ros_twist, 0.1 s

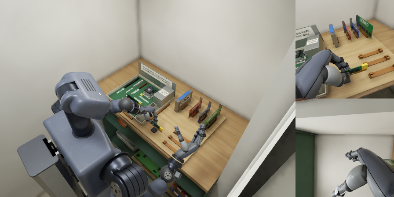R 422 -194 340, 44 58 68, 82 -56 -5, 96, tips 15 -12 123, 21 106 124, 4 106 125, -13 107 122, -28 104 102. L 441 58 112, 5 -44 -90, -99 -10 0, 0, tips 16 -40 123, 24 -54 125, 7 -54 125, -10 -43 56, -22 -41 51. Base. Camera -61 -488 1088, 45 53 -72, 75 -66 -2

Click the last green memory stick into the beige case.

right_twist: {linear: {x: 0.000, y: 0.000, z: 0.000}, angular: {x: 0.00, y: 0.00, z: 0.00}}
right_gripper: {position: 0.096}
right_thumb: {thumb_x: 0.000, thumb_y: 0.000, thumb_z: 0.000}
right_index: {index_x: 0.000, index_y: 0.000, index_z: 0.000}
right_middle: {middle_x: 0.000, middle_y: 0.000, middle_z: 0.000}
right_ring: {ring_x: 0.000, ring_y: 0.000, ring_z: 0.000}
right_little: {little_x: 0.000, little_y: 0.000, little_z: 0.000}
left_twist: {linear: {x: -0.004, y: 0.227, z: -0.001}, angular: {x: 0.02, y: -0.07, z: 0.03}}
left_gripper: {position: 0.000}
left_thumb: {thumb_x: 0.000, thumb_y: 0.000, thumb_z: 0.000}
left_index: {index_x: 0.000, index_y: 0.000, index_z: 0.000}
left_middle: {middle_x: 0.000, middle_y: 0.000, middle_z: 0.000}
left_ring: {ring_x: 0.000, ring_y: 0.000, ring_z: 0.000}
left_little: {little_x: 0.000, little_y: 0.000, little_z: 0.000}
cmd_vel: {linear: {x: 0.000, y: 0.000}, angular: {z: 0.00}}
